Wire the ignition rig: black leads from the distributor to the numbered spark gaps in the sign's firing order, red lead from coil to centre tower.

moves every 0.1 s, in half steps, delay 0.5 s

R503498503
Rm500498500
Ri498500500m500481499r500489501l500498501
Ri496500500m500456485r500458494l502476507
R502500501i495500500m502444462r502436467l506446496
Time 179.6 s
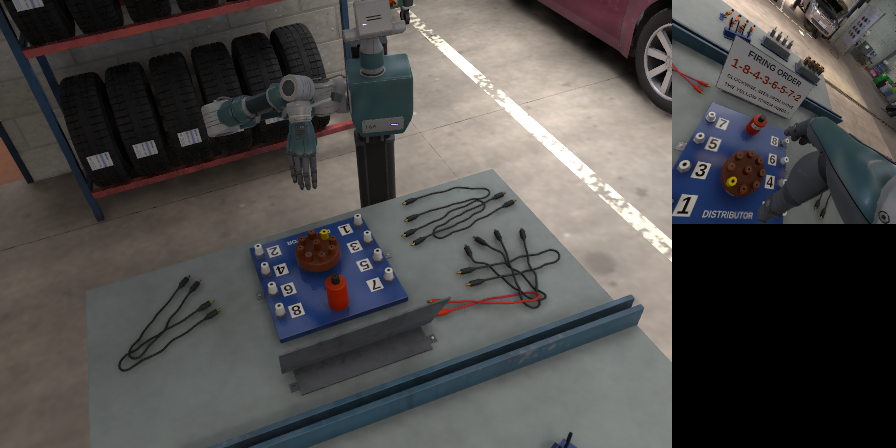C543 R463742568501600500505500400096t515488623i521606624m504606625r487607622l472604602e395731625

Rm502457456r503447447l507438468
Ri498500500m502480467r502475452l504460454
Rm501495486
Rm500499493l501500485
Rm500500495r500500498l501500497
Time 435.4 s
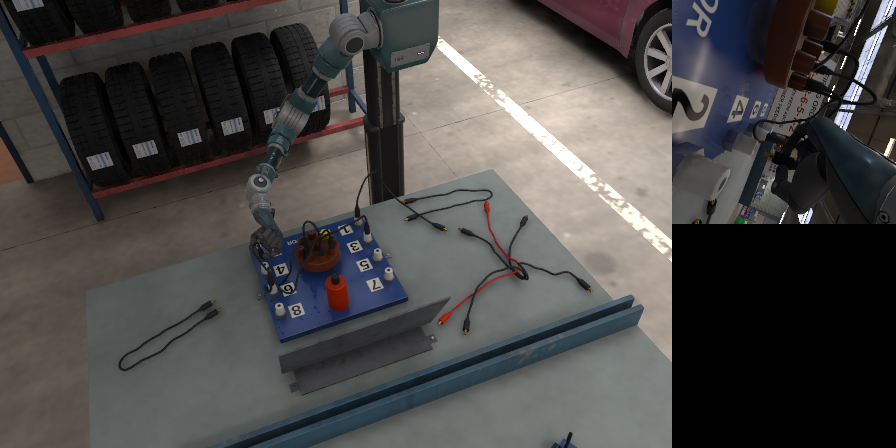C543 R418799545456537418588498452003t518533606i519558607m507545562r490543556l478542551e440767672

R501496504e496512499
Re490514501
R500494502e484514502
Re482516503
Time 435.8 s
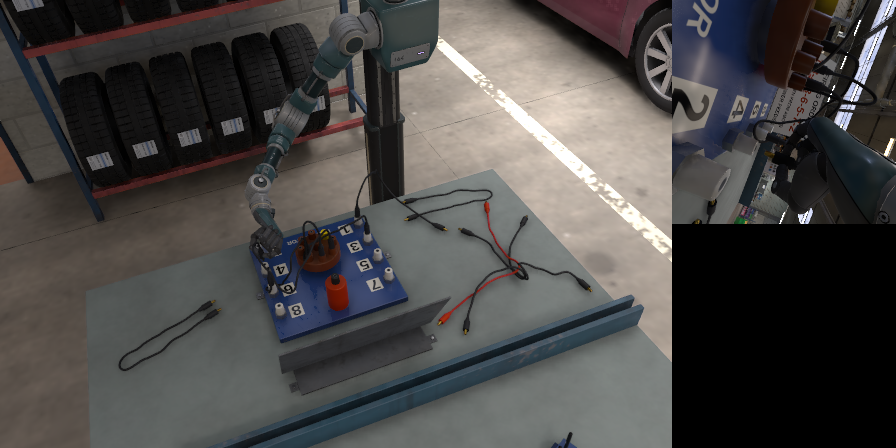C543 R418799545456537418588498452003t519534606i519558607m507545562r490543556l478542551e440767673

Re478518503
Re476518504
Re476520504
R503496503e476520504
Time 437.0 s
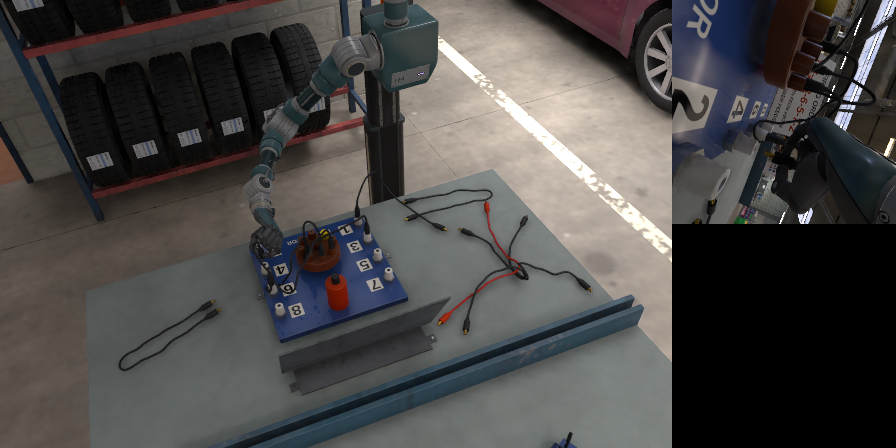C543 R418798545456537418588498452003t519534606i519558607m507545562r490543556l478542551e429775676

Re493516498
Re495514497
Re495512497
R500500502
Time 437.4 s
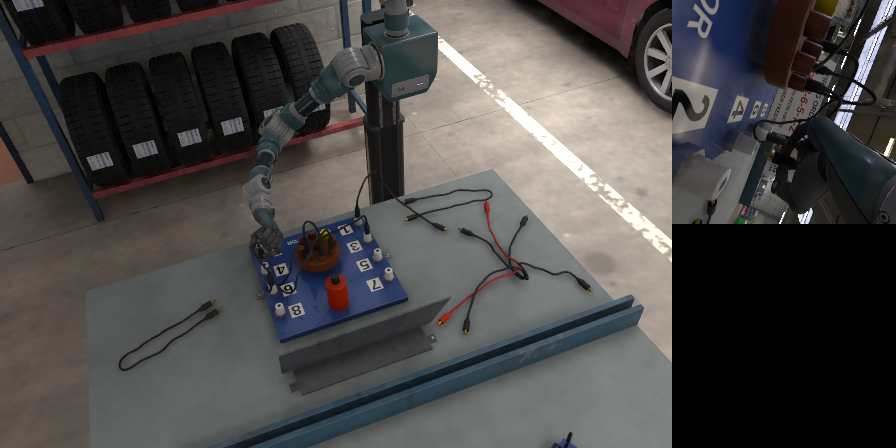C543 R418799545456537418588498452003t519534606i519558607m507545562r490543556l478542551e425779676

hold
R502498501
hold
hold
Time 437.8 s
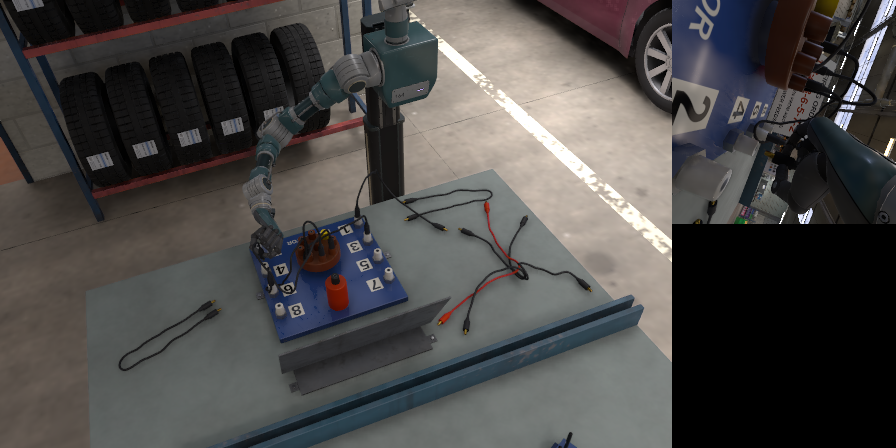C543 R418799545457537418588498452003t519534606i519558607m507545562r490543556l478542551e423782676

hold
R502500501498498500500
R502504500496496501500
R504508499494494501500
R504508499494492501500
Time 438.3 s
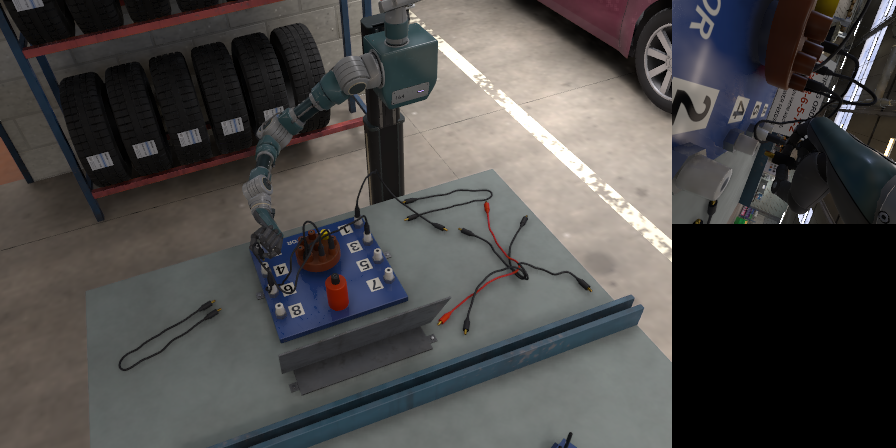C543 R418799545457537418588498452003t519534606i519558607m507545562r490543556l478542551e423783676

R504506501494492501500
R502504501496494501500e505508497
R502504501e498498499
R500508502e496494499
R500510502e501502498
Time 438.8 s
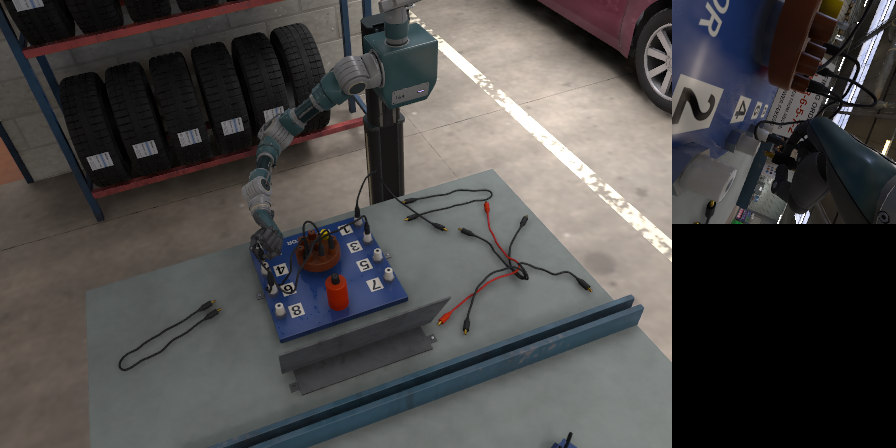C543 R418800544458535416589497455003t519534606i519558607m507545562r490543556l478542551e424785676

R503510503e503506497
Re505508497
R503502503
hold
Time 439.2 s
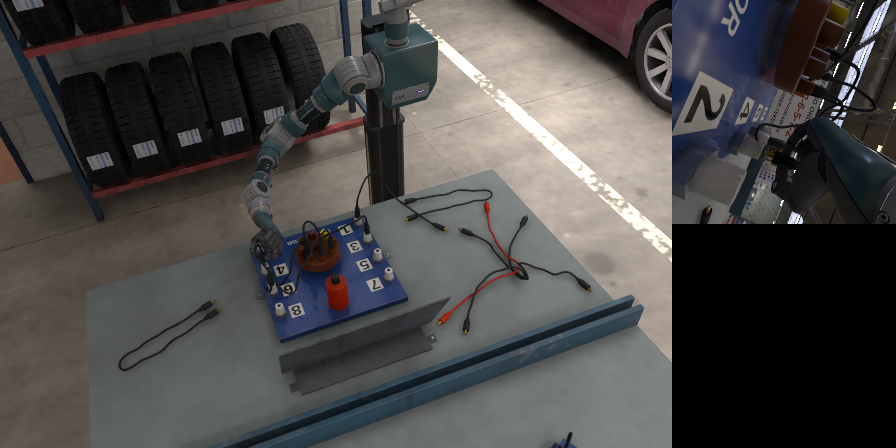C543 R419801544462532413591497458003t519534606i519558607m507545562r490543556l478542551e425786676

hold
hold
R500504502
R500508502
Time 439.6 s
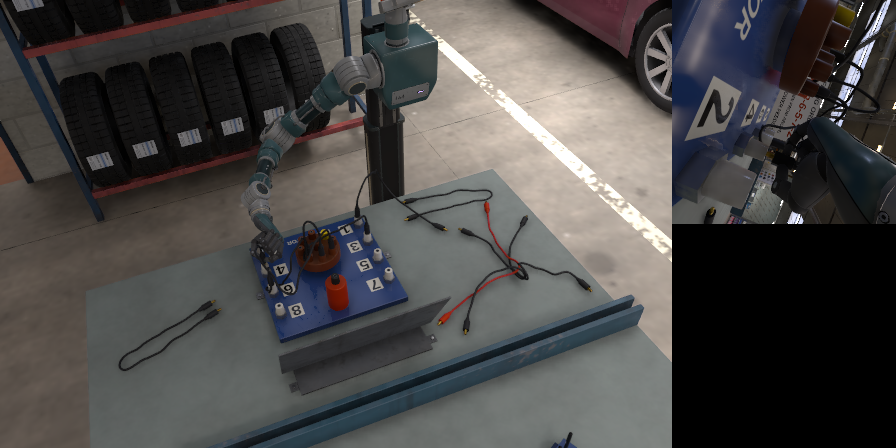C543 R419803544462532413591497458003t518534606i519558607m507545562r490543556l478542551e425786676

R497514503
R493520506
R494524508i502485492
R496530507
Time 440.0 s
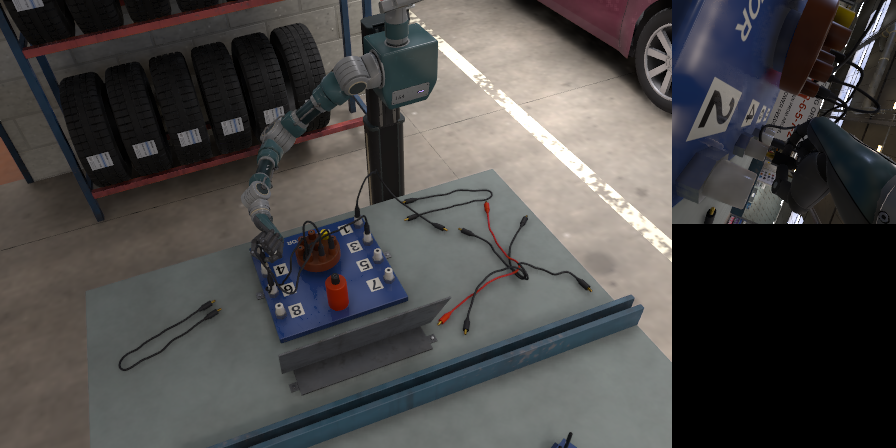C543 R419803544462532413591497458003t518534606i519558607m507545562r490543556l478542551e425787676

R497526503500500502500
R498524500
R498524500t502515492i503483490
R494524501
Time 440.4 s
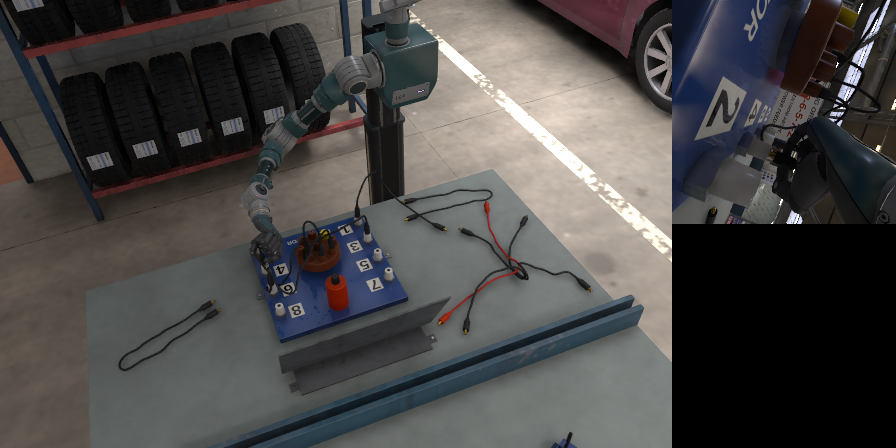C543 R418804545462532413591496459003t518534605i519559607m507545562r490543556l478542551e426788676

hold
R497522505e499498502
Re497498505
hold
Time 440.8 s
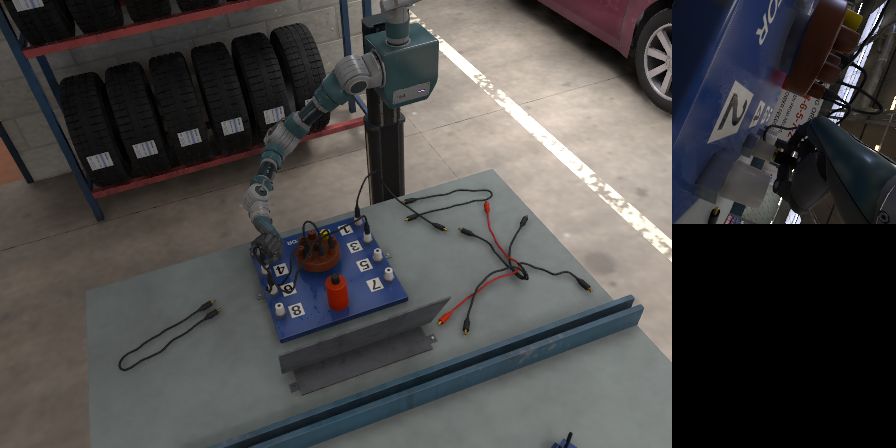C543 R418805545462531413591496459002t517535605i518560608m507545562r490543556l478542551e427789675

hold
hold
hold
R497510505
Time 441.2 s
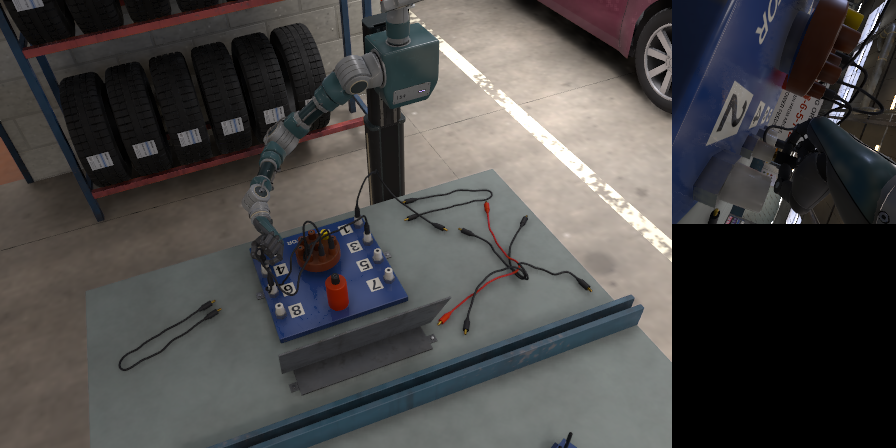C543 R418805544462531413591496459002t516535604i520560607m507545562r490543556l478542551e427789675

R497504505
R494512508
R490522511
R492526508
R493526506
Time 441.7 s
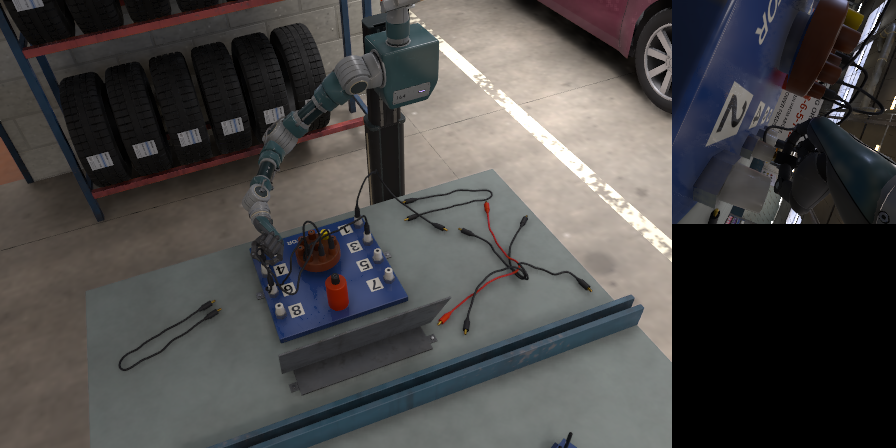C543 R418805544462531413591496459002t516535604i520560607m507545562r490543556l478542551e426788675

R491526504
R489526505
hold
R493518506
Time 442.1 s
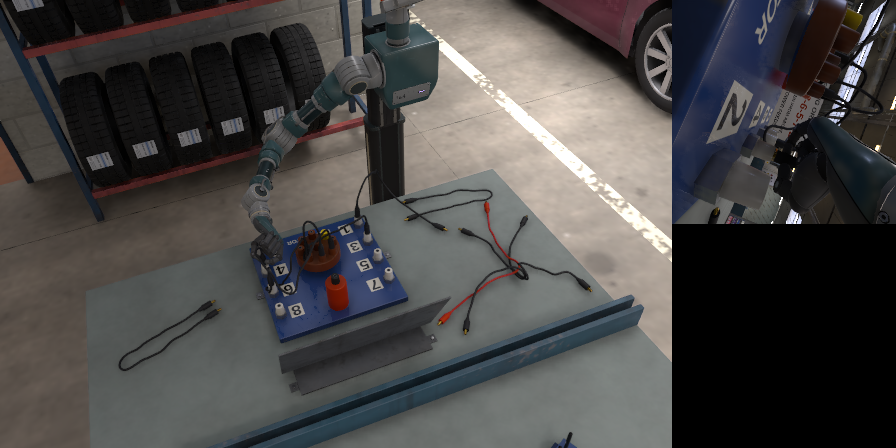C543 R418805544462531413591496459002t517536605i520560608m507545562r490543556l478542551e426788676

hold
hold
R499508504
R505500503
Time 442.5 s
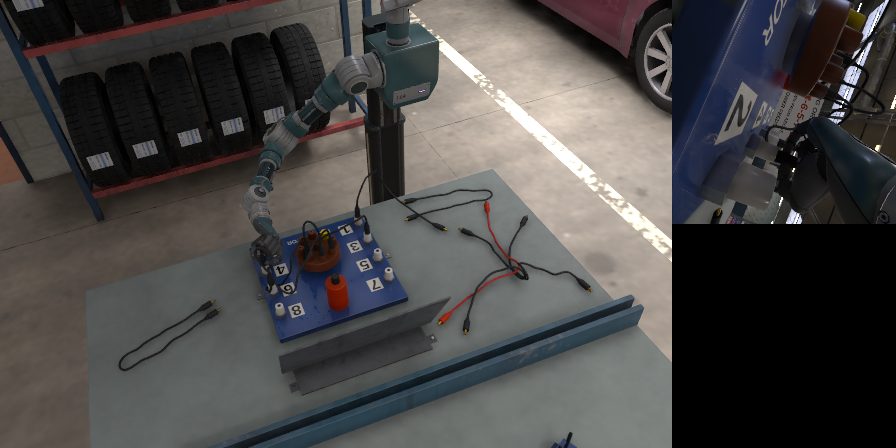C543 R418806544462531413591496459002t517536604i520561607m507545562r490543556l478542551e427788675

R504498501
R505498503
hold
hold
R501500504
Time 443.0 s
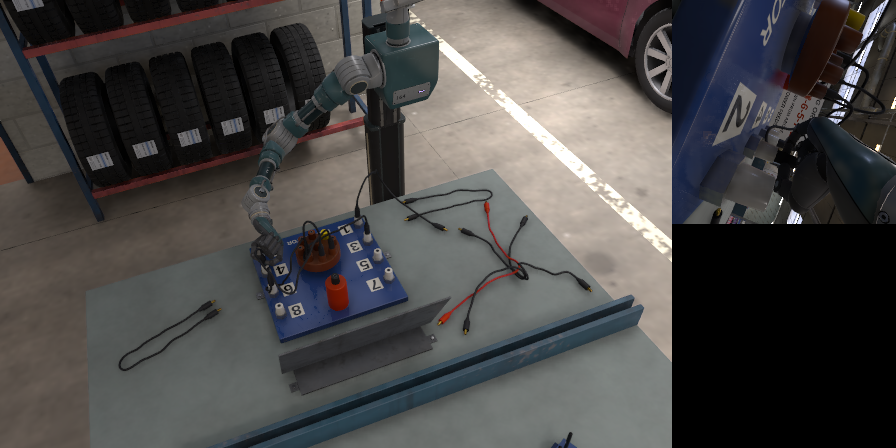C543 R418806544462532413591496458002t517536604i520561608m507545562r490543556l478542551e426788676

R501502504t501511495i501486493
Rt500504498i500495498
Rt500499500i499500500
Ri497501500
R502502501t499499499i499502499
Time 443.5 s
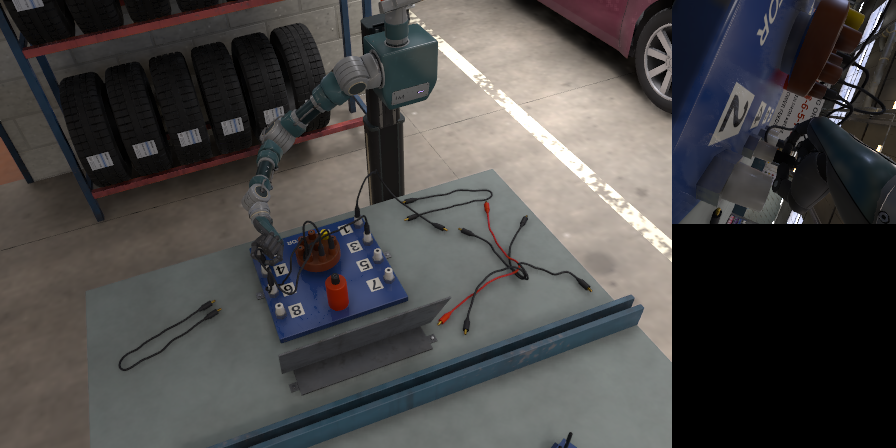C543 R418806544461532413591497458002t518535605i520560608m507545562r490543556l478542551e425786676

R502500501t500498500i500502499
Rt500494501i499505499m500499502r500499501l500499501
Rt500493502i499505500m500499506r500497503l500499504
Rt500495501i498503500r500498506l500499503
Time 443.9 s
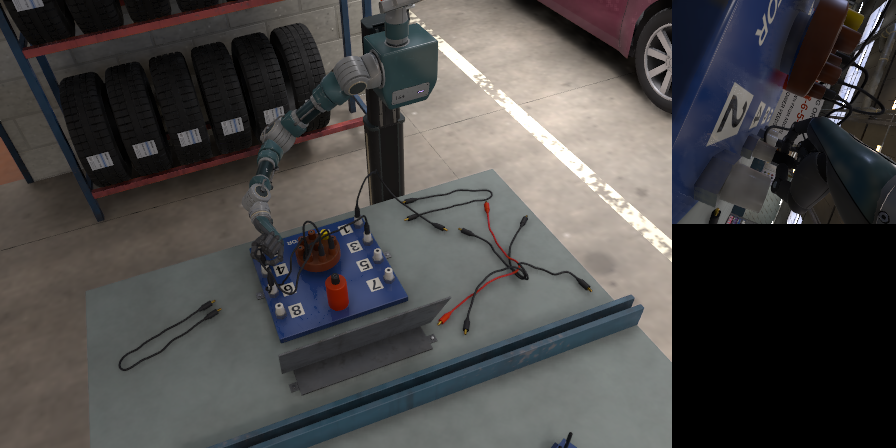C543 R418805544461531413591497458004t518534606i521561608m507545562r490543556l478542551e425787676

Ri498501500m500500506r500499504l501499506
Rm500500506r500500503l501499504
Rr500500502l501499504
Rm500500502r500500502
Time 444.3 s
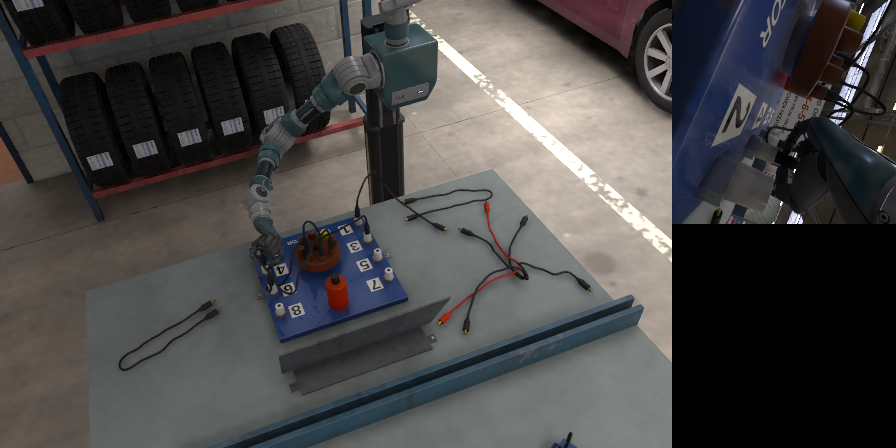C543 R418806544461532413591497458010t518530606i520565607m507545563r490542556l478541552e425787676

Rm499500503r500500502
Rr500500502l500500501
Rm499500503r500500502
Rm500500504r500500502
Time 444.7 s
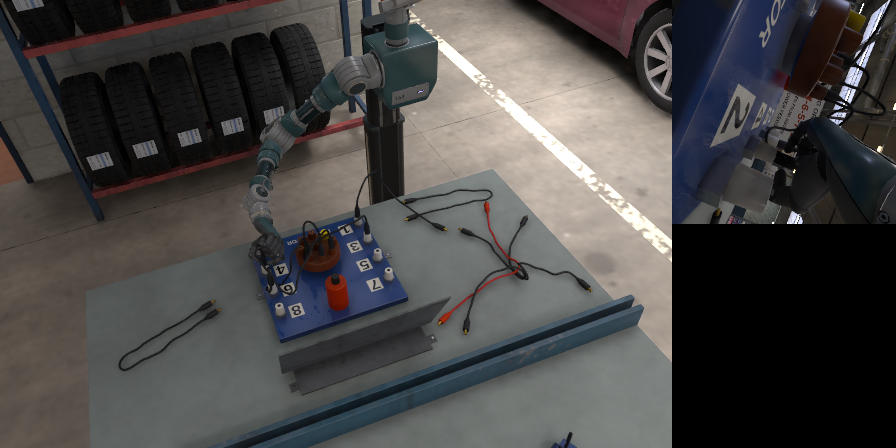C543 R418806544461532413591497459014t518526607i518567607m507544571r490540562l478540558e425787676

hold
R506494509
R518484522m500501503
R535468539504500499500m500501500e476466537
R552450551511498495500m500500499e457430540
R569438551518494491500m500500498e447404528
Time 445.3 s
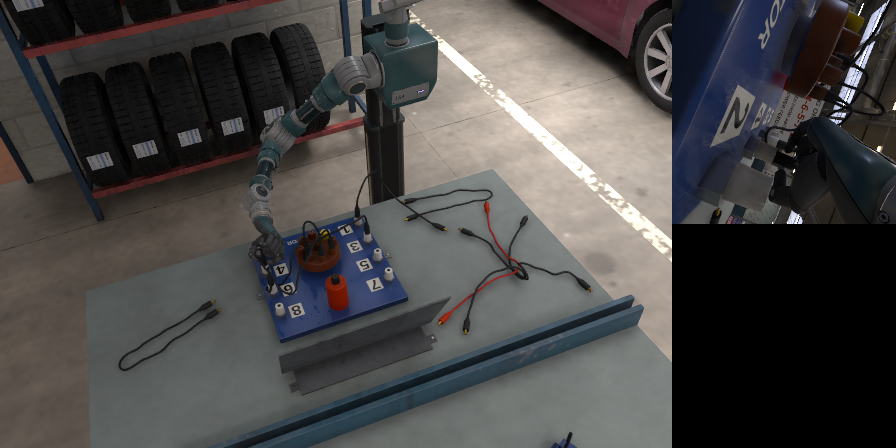C543 R418806545462531413591497459013t518526607i518567607m506543573r490540565l478539560e425787676

R579432544528492489500e454408507
R583434535536492487500e470432489
R580440529537492484500e481452476
R577448526537492484500e486460469
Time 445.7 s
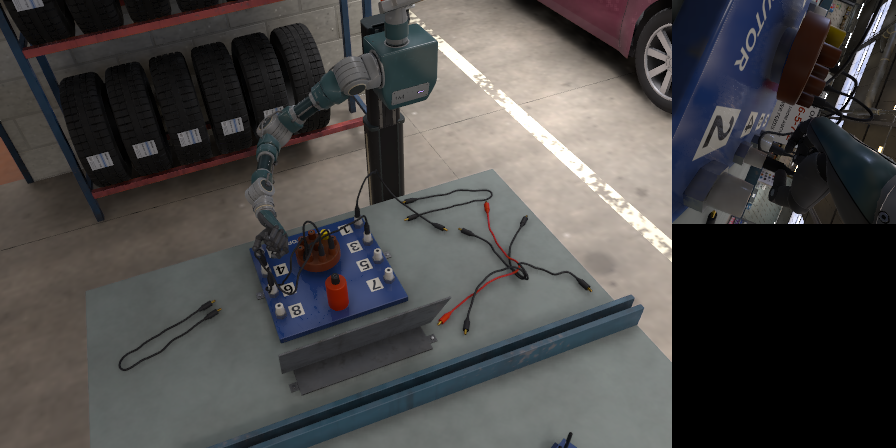C543 R423802550462533414591497459014t518526607i518567607m506544576r490540566l478539560e422783681

R574456524538490486500e489464457
R572462523538490486500
R572470523538490486500
R570478523538490486500
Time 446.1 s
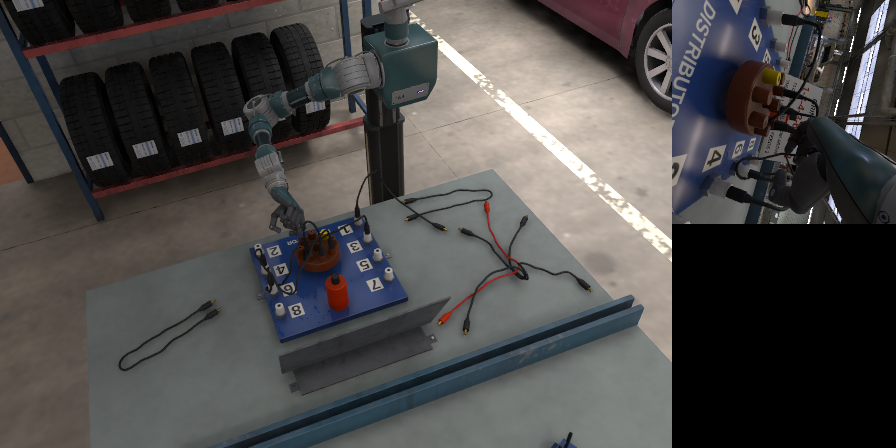C543 R438789558470552420593498463014t518526607i518567607m506544574r490540566l478539560e414766684

R570484523536490487500
R570486523536490487500
R570492523536490487500e505468447
R572496523538490486500e508462442
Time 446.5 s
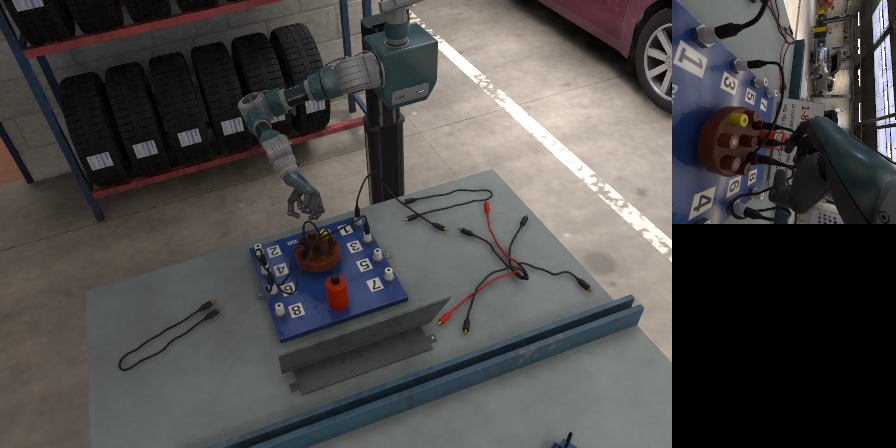C543 R453782563481574435595497469014t518526607i518567607m506544574r490540566l478539560e411758676

R576500524538488488500e510458442
R581504525538488488500e513452439
R585506526536488489500
R592512528537490491500
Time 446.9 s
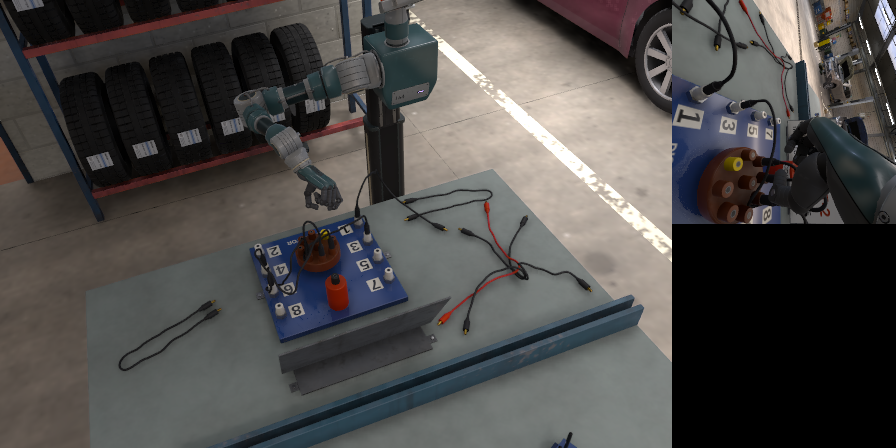C543 R468779568493589455597495475014t518526607i518567607m506544574r490540566l478539560e411750666

R598514529537490491500
R604516529535490491500
R606518529533490492500
R608520528530490495500e556476420
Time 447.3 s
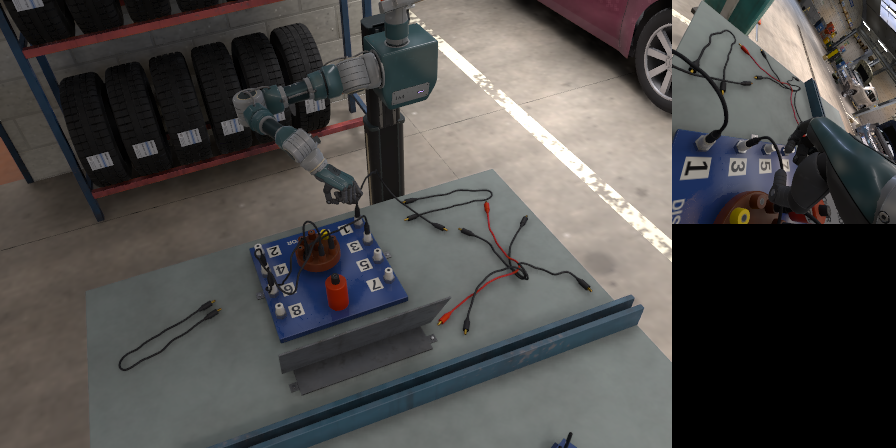C543 R484780573504598480598492482014t518526607i518567607m506544574r490540566l478539560e413741654

R610520528526492496500
R610522528522494498500
R611522530518496499500
R609524530516496500500
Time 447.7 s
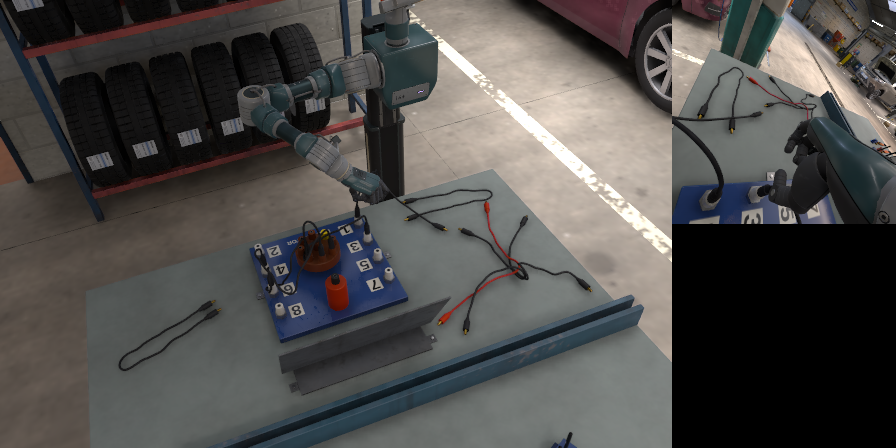C543 R504783579510599505599490487014t518526607i518567607m506543574r490540566l478539560e419731639

R609524530515498500500
R609526530511498503500
R608528534509500504500
R606528535509500504500e591498452
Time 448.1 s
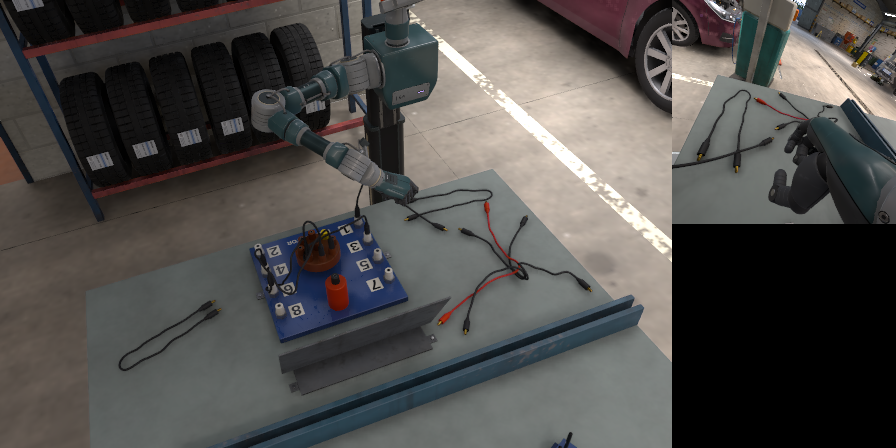C543 R526788585511596524599491491014t518526607i518567607m506543574r490540566l478539560e432726623

R604530537509500502500e598496456
R604532537507500502500e602498462
R605536539505502503500
R601540540505502503500
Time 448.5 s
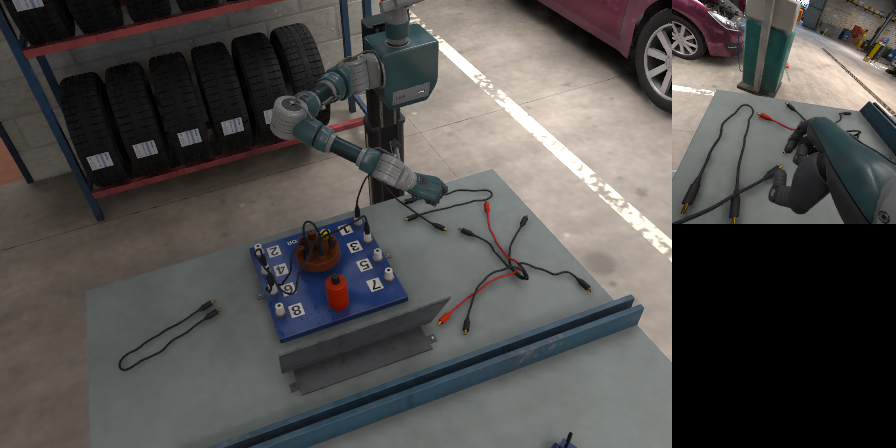C543 R548793591509594534599493492014t518526607i518567607m506543574r490540566l478539560e448725610

R599546541505502503500
R587550536503502503500
R574556531502502501500
R552552524
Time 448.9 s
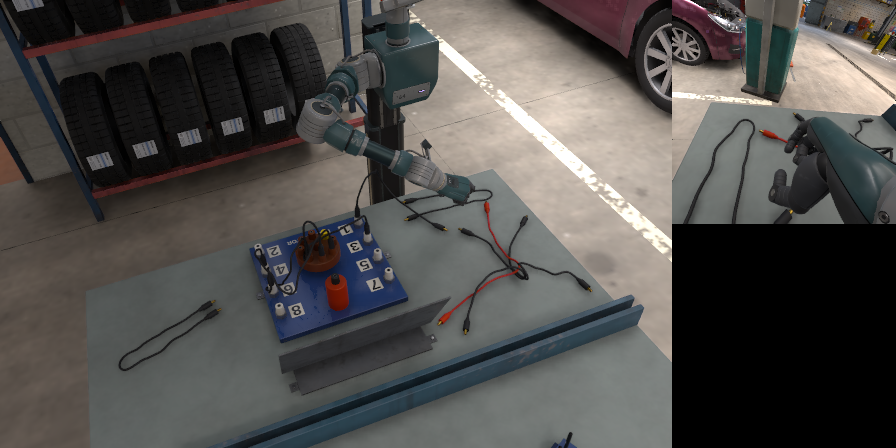C543 R570799598507592540600496492014t518526607i518567607m506543574r490540566l478539560e468724600

R529546515500502500500
R512530507
R503516503
R502504501
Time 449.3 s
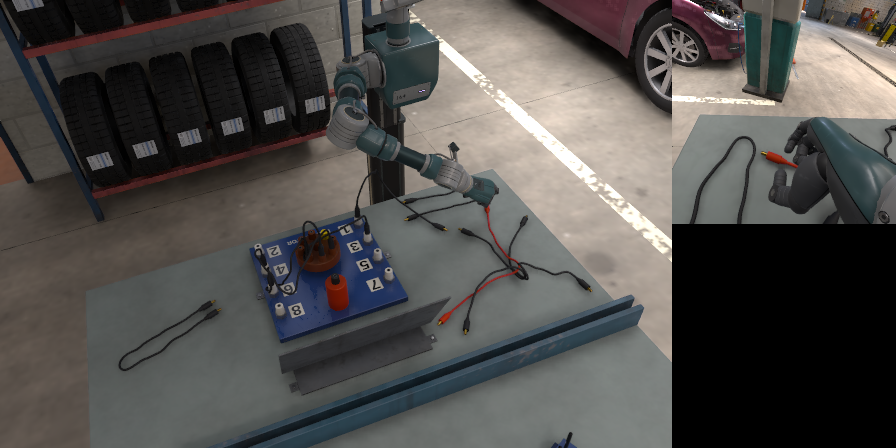C543 R589809605505590543600499491014t518526607i518567607m506543574r490540566l478539560e489727596

hold
hold
hold
hold
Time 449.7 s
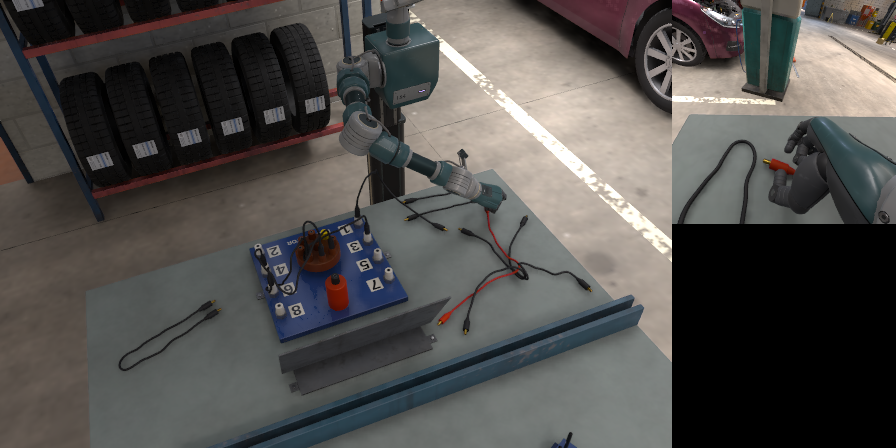C543 R594817608505590543599499490014t518526607i518567607m506543574r490540566l478539560e497733596

R499500502
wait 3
R504506507500498500500
R506512509
R508516508
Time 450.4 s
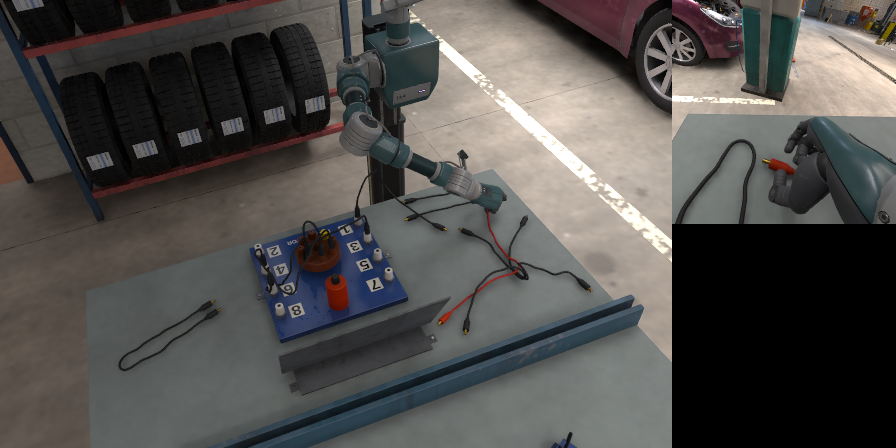C543 R594817608505590543599499490014t518526607i518567607m506543574r490540566l478539560e497734596

R505518505
R503524505
R501528504
R501524504
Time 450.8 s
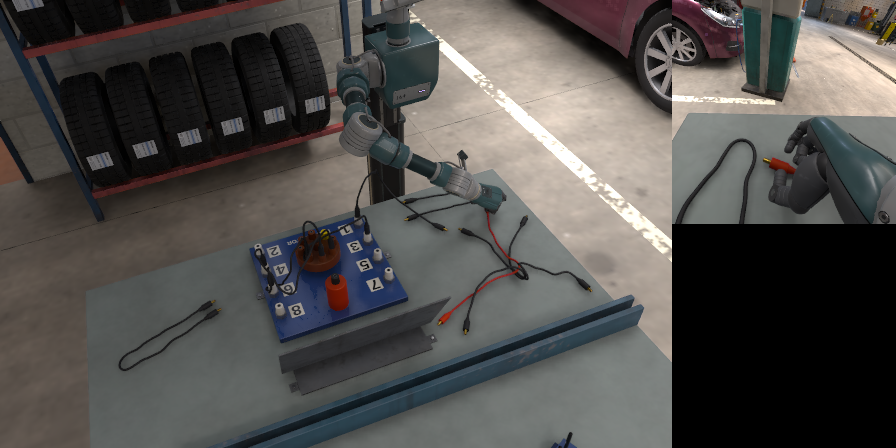C543 R594818608505590543600499490014t518526607i518567607m506543574r490540566l478539560e497734596

R500516502
R500508502
hold
hold
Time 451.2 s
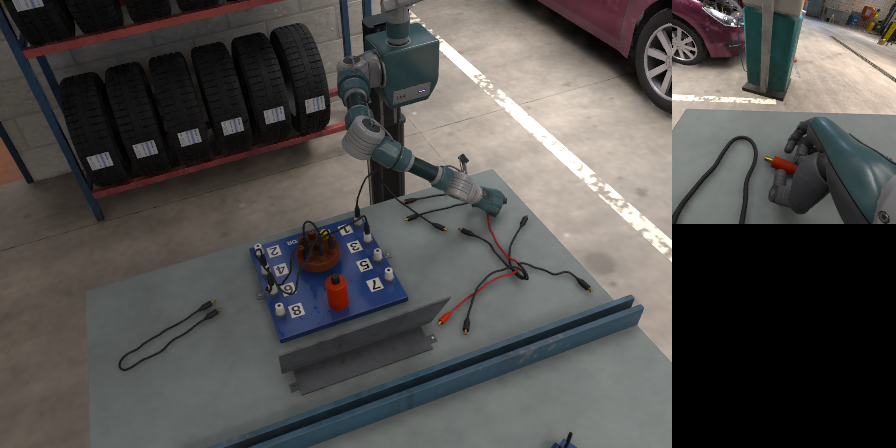C543 R595822609505590543600499490014t518526607i518567607m506543574r490540566l478539560e499737596

Rt500505500i500496501
hold
Ri500495500
Ri501494500
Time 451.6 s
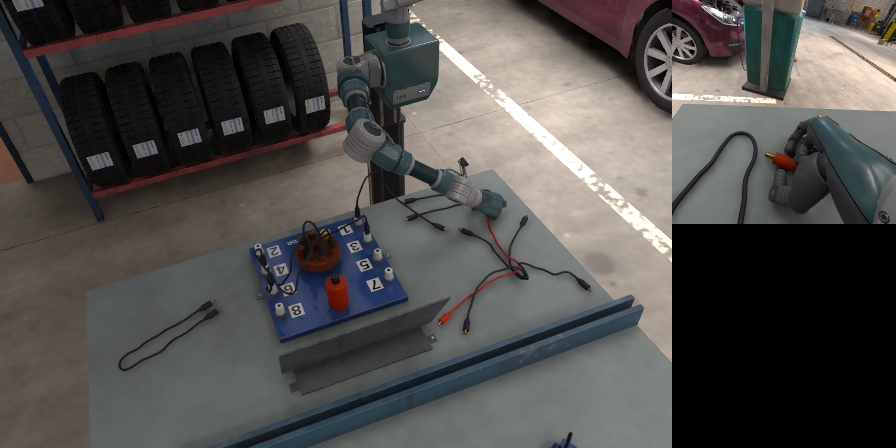C543 R595825609505590543600499490014t518526607i518567607m506543573r490540566l478539560e500740596

Rt500499500i501494500
Rt500497500i501495500
Rt500501498i500497498
Rt500509496i501492495m500500499r500501498l501500498
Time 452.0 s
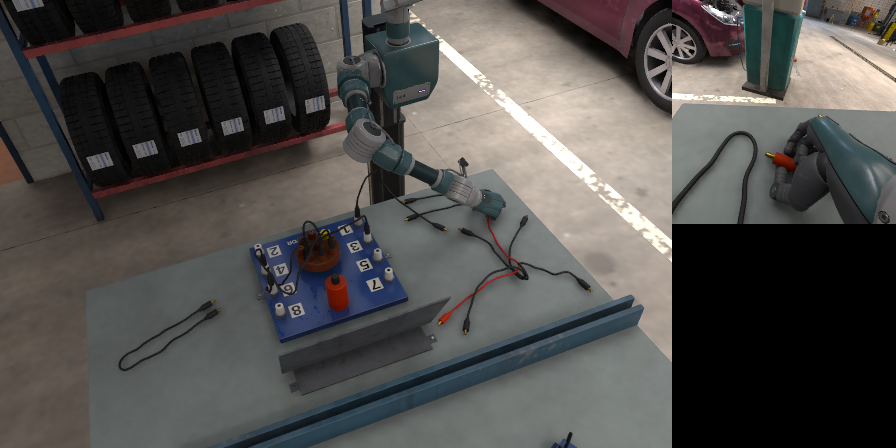C543 R595825609505590543600499490008t518530607i518564608m506543573r490540566l478539560e500740596

Rt501516493i502487491m500500497r500500497
Rt502517492i503485490l501500497
R501498504t502517492i502484491m500500497r500500497
R503490503m500500497r500500497l501500497
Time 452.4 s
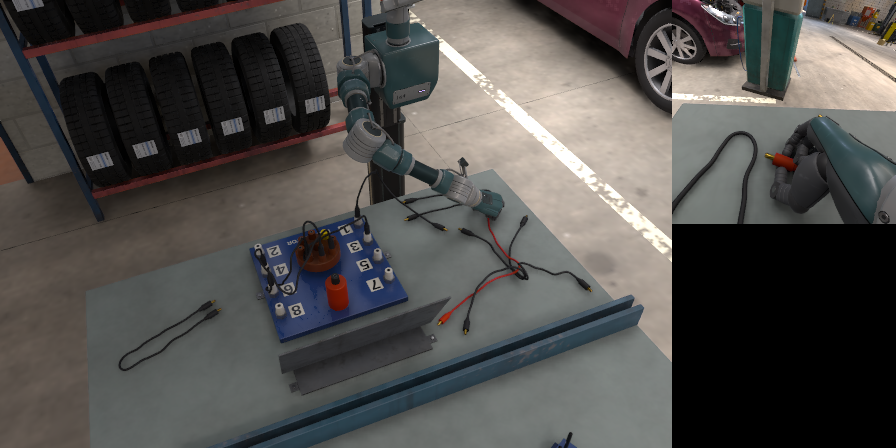C543 R595825609505590543600499490007t518529607i519559609m506543573r490540566l478539560e500740596

R502480501m500500497
R500468502i503483490m500500497r500500497l500500498
R499456502m500500497l500500498
R499446502
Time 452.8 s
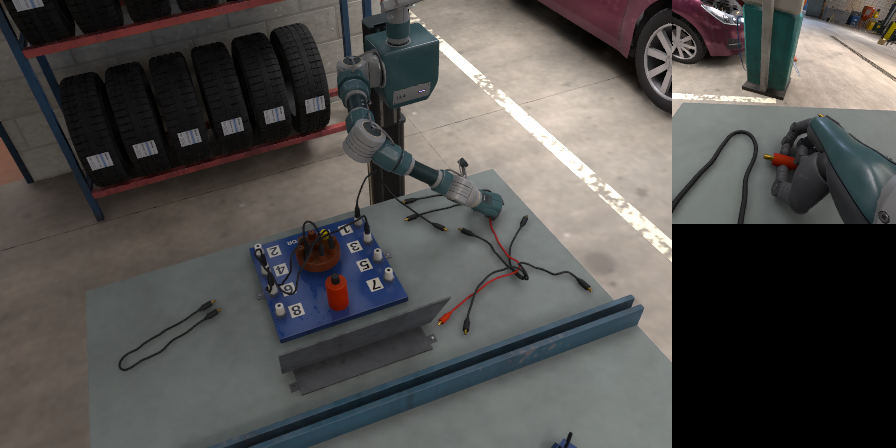C543 R595826609505590543600499490003t517533606i522558607m506543570r490540563l479539557e500740596

R500442502m500501498r500501498l500501498
R500446502
R501462504
R500482502t502516491m500501499r500501498l500501499
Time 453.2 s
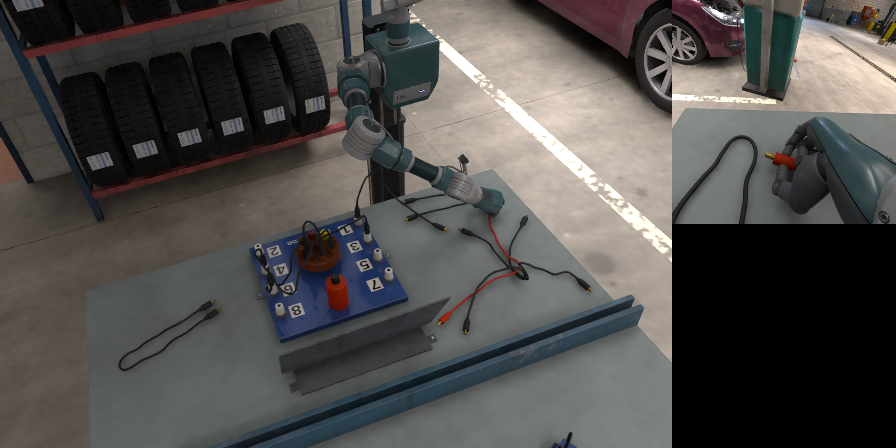C543 R595821609505590543600499490002t517533606i518558608m506544566r490540560l479539554e499737596

hold
R502500501
Rr499502499l500501499
hold
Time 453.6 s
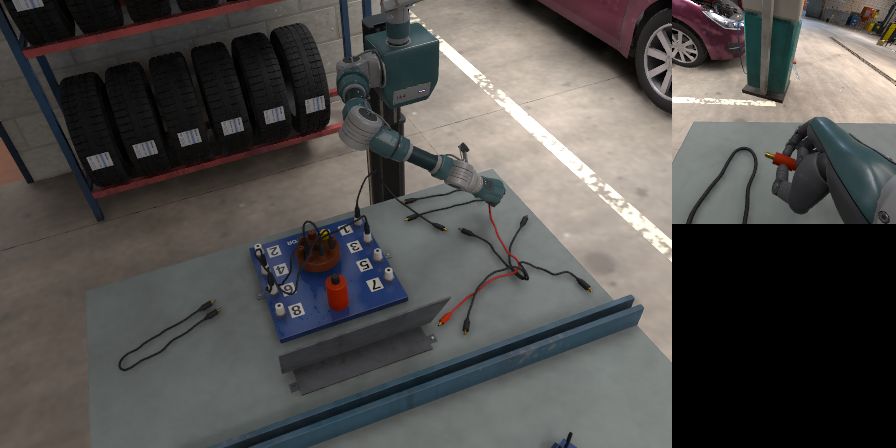C543 R595810609505590543600499490003t518533606i518558608m506544564r490541558l479540552e498729596

hold
R494478501
R485454500499500496500
R472430495493500487500e435474504
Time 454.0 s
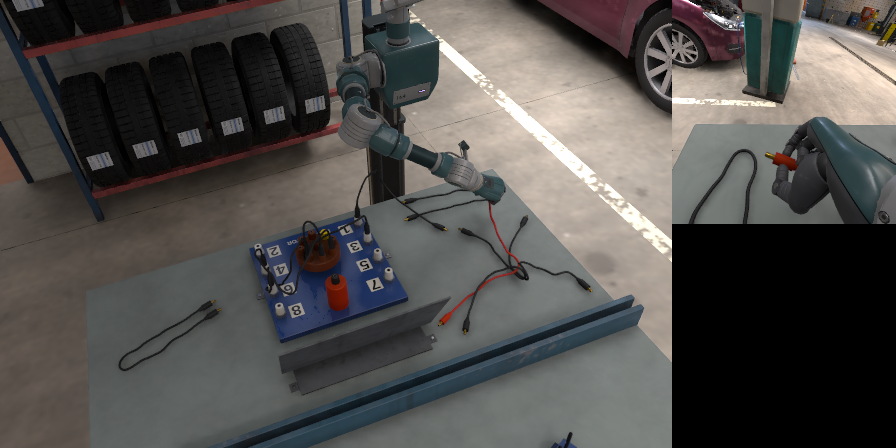C543 R595809609505590543600499490003t517533606i518558608m506545563r490542556l478541551e497728596

R459420492486500477500e411478508
R450416488480500470500
R445420487478500469500
R445430487476502469500
R447436487474504470500
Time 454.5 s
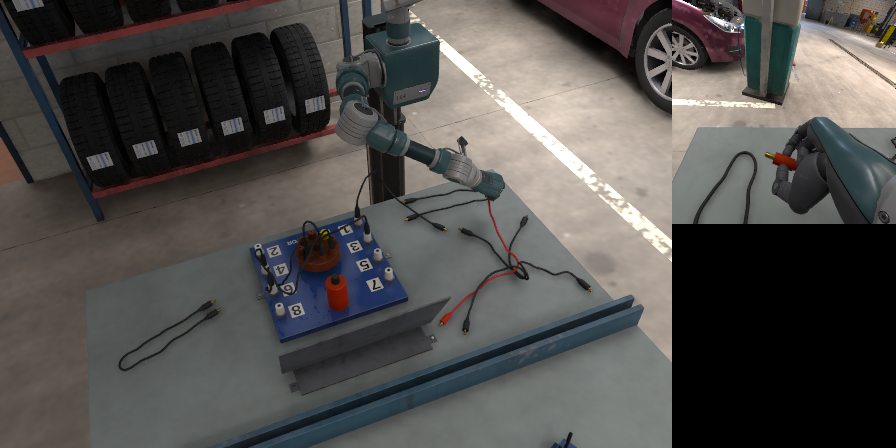C543 R593803608507590543600497491003t517533606i518558608m506545563r490543556l478542551e495725596

R447444485474504470500
R446452483472506472500
R446460481473508474500
R446462483471510474500
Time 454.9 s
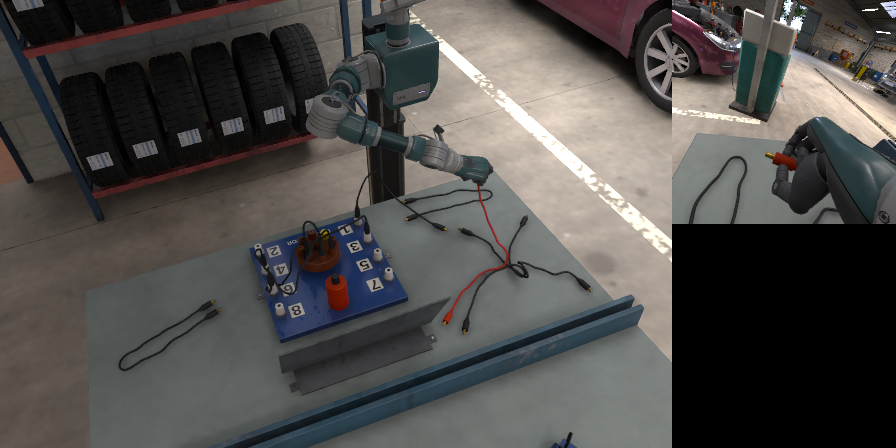C543 R583787605525592529597476492003t518533606i518558608m506545563r490543556l478542551e475720599

R446468481471512476500
R445470479469514477500
R445474477470516479500
R447478476468518481500
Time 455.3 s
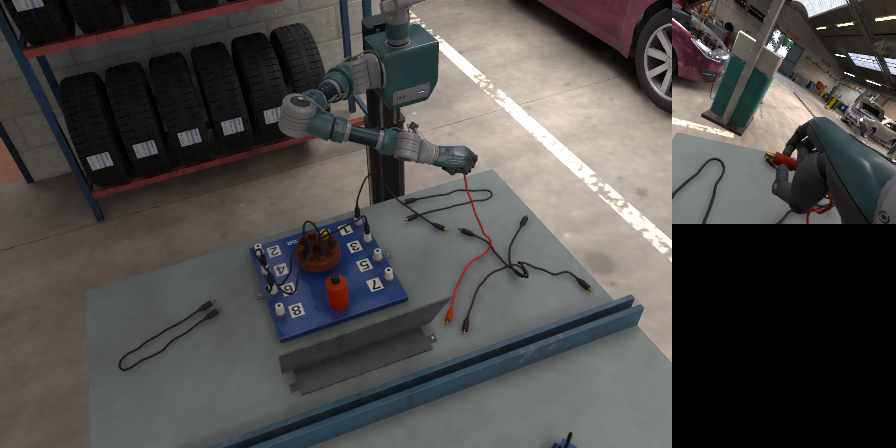C543 R572776600545589510589456495003t518533606i518558608m506545563r490543556l478542551e455722606

R446480475469520483500
R448482474469522485500
R446486473470524489500
R447488472471526491500
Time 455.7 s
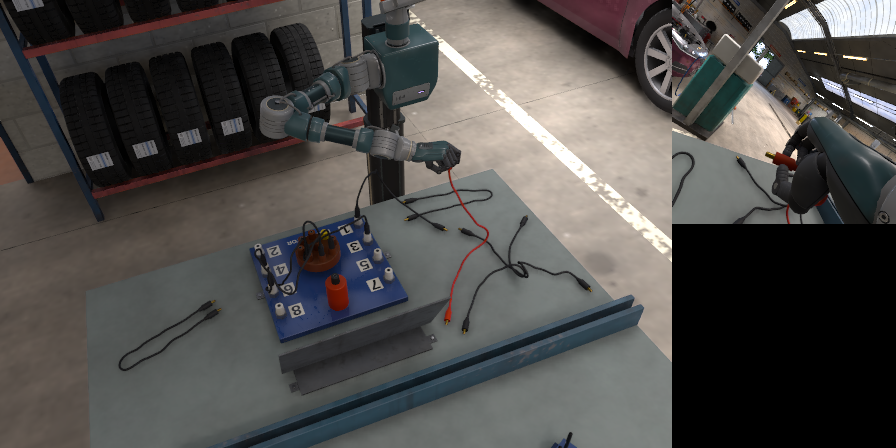C543 R561770594559580488581441498003t518533606i518558608m506545563r490543556l478542551e438728617

R449490472472528495500e470498543
R451490469472530497500
R452492467475532500500
R452496465476534502500
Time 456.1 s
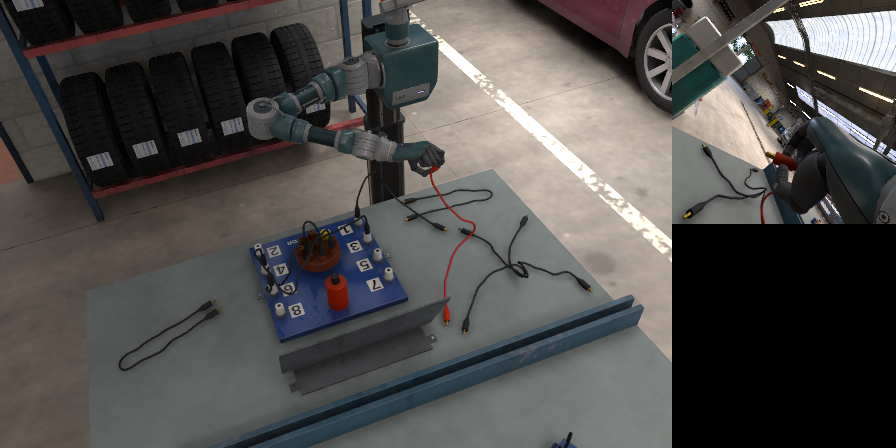C543 R549766587563568463573432501003t518533606i518558608m506545563r490543556l478542551e426736628

R451496463479534505500
R451498463480534509500
R453500460483536513500
R455502460485536514500
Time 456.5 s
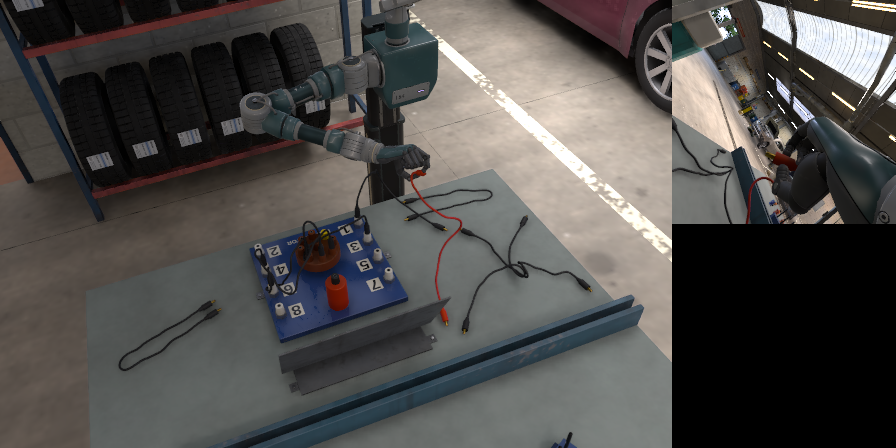C543 R538764580556556439571430500003t518533606i518558608m506545563r490543556l478542551e420737638

R456504458487536516500
R456506458488536518500
R458506457490534519500
R458506455493534522500
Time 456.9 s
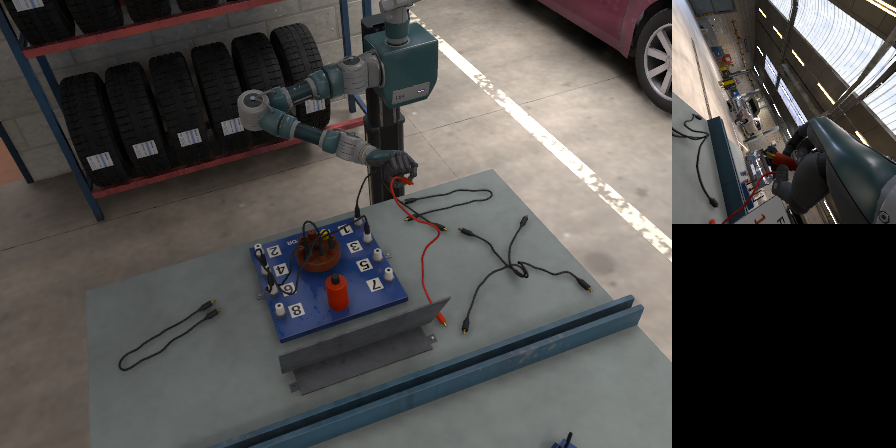C543 R527763571536548420573432493003t518533606i518558608m506545563r490543556l478542551e417737642

R460506455498534523500
R460508455500534523500e517494469
R459508453500534523500e520490466
R460508450502534524500
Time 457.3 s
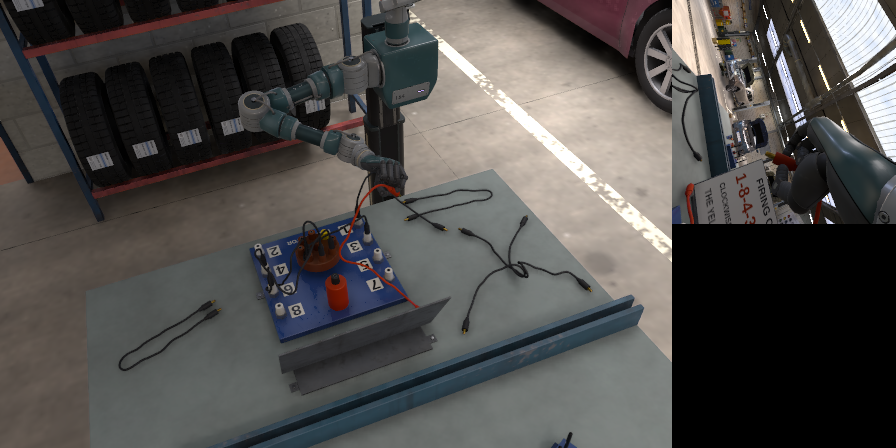C543 R516764562510544411577440479003t518533606i518558608m506545563r490543556l478542551e418737641

R460512448506532525500
R460514448506532525500
R460514446508532525500
R459516444510532524500
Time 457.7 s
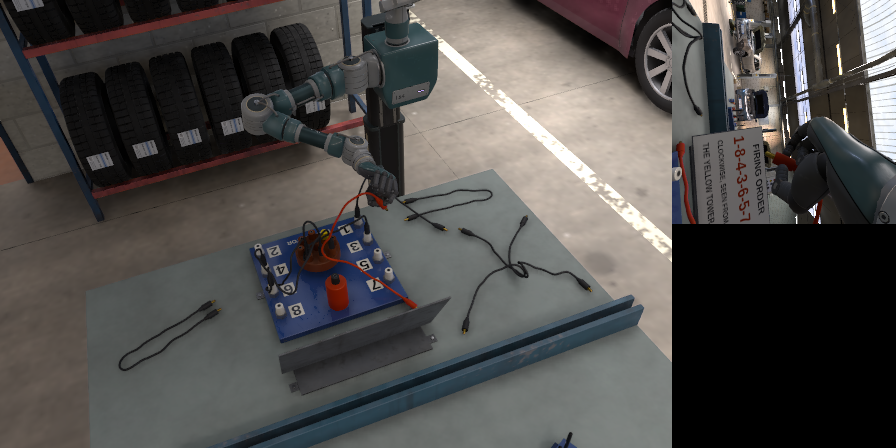C543 R506766552483542411578451462003t518533606i518558608m506545563r490543556l478542551e421737636

R459516442513530526500
R456520441513530526500
R453522436515528525500
R448528435516526523500
